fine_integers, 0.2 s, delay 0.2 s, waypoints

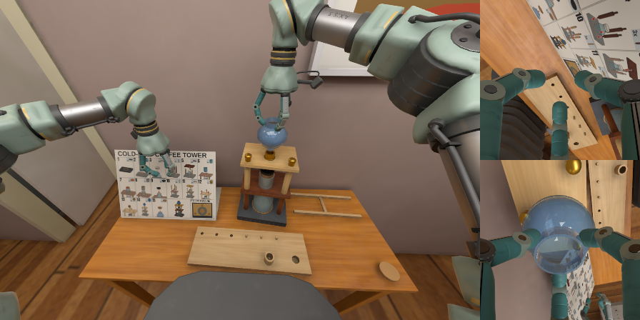R 563 -77 435, -1 0 -100, -71 70 1, 45, tips 0 -31 146, 26 16 146, -27 15 146. L 517 289 269, -1 -1 -100, 100 1 -1, 36, tips 0 26 146, 23 -13 147, -22 -13 147. Base. Camera 113 5 645, 78 3 -62, 4 -100 0
56255,-7687,43493,12140,-28850,-124,4533,0,-3086,14572,2605,1557,14601,-2710,1461,14587,51739,28881,26850,-22096,-22325,143,3617,0,2603,14636,2271,-1291,14675,-2250,-1324,14673,0,0,0

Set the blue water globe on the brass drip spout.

56207,-7902,42520,12128,-28815,-417,3143,0,-1139,13822,88,13,13303,-150,41,13290,51762,28856,26848,-22068,-22433,11,3499,0,2611,14634,2265,-1276,14680,-2235,-1327,14678,55,-7,2
